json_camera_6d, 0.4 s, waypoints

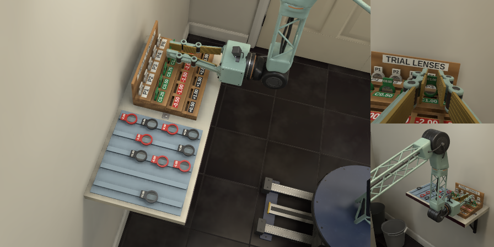R -34 -244 1351, -97 -23 10, 25 -84 48, 22. Base. Camera 1146, 6 -48 -87
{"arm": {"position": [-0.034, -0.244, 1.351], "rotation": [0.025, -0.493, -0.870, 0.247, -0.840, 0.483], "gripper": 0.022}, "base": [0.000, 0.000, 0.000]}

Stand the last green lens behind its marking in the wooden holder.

{"arm": {"position": [-0.036, -0.235, 1.367], "rotation": [-0.031, -0.508, -0.861, 0.246, -0.838, 0.486], "gripper": 0.013}, "base": [0.000, 0.000, 0.000]}
